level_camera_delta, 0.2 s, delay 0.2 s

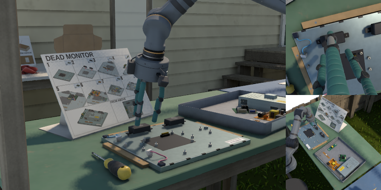R -1 288 1065, -15 97 20, 41 -13 90, 61. Base. Camera 362, 0 20 98, 100 0 0

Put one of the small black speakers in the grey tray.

R499508503500500501500
